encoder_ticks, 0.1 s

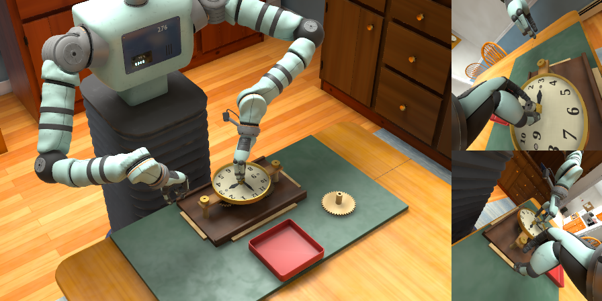R joints 29 35 -20 106 107 -106 -15, 413 -146 152, 0 0 -100, 0 100 0, 14, tips 13 21 104, 13 58 105, 5 36 62. L joints 68 53 -87 117 53 -50 62, 412 70 124, 0 1 -100, -65 76 1, 16, tips 13 -20 104, 13 -59 105, 6 -37 56. Torso joints 287. Base. Camera 1453 -682 1264, -64 43 -63, 58 81 -3
2374,2443,1820,3249,3262,839,1879,14,13,21,104,13,58,105,5,36,62,2826,2648,1054,3375,2650,1475,2750,16,13,-20,104,13,-59,105,6,-37,56,287,0,0,2048

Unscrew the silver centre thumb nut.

2376,2445,1820,3252,3264,838,1883,14,13,20,104,13,58,105,5,36,63,2938,2658,934,3320,2804,1695,2412,16,13,-19,104,13,-60,105,6,-37,61,286,0,0,2048
